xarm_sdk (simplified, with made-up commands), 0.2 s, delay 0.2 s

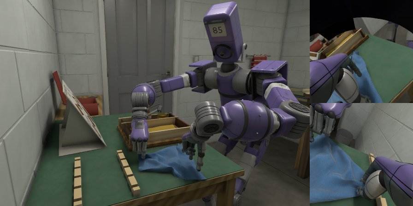R 639 0 26, 0 1 -100, 62 79 1, 0, tips 15 41 123, 17 54 124, 7 45 63, -10 43 56. L 533 166 40, 0 0 -100, 45 89 0, 36, tips 14 -11 124, 15 -81 125, 7 -43 74, -10 -40 66. Base. Camera 1016 556 395, -60 -77 -23, -79 61 1
right.set_servo_cartesian([639.1, 0.1, 25.8, 179.6, -0.2, 142.0])
right.set_gripper_position(0)
right.move_thumb(15.0, 40.9, 122.8)
right.move_index(16.5, 53.7, 124.0)
right.move_middle(6.7, 44.9, 62.5)
right.move_ring(-9.9, 42.9, 55.9)
left.set_servo_cartesian([533.2, 165.6, 39.7, 179.8, 0.0, 153.5])
left.set_gripper_position(318)
left.move_thumb(14.2, -11.5, 124.3)
left.move_index(14.7, -81.3, 125.2)
left.move_middle(6.6, -43.4, 73.8)
left.move_ring(-9.7, -40.0, 66.0)
base.move(0.0, 0.0, 0.0)

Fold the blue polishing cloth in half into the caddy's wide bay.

right.set_servo_cartesian([639.2, 0.1, 25.7, 179.6, -0.2, 142.0])
right.move_thumb(18.0, 63.0, 112.4)
right.move_index(20.7, 32.1, 112.5)
right.move_middle(6.7, 44.9, 63.4)
right.move_ring(-9.8, 42.1, 56.4)
left.set_servo_cartesian([508.7, 114.3, 39.9, 179.7, 0.0, 152.1])
left.set_gripper_position(326)
left.move_thumb(15.1, -11.4, 124.2)
left.move_index(14.8, -82.2, 125.2)
left.move_middle(6.6, -43.3, 73.9)
left.move_ring(-9.7, -40.0, 66.1)
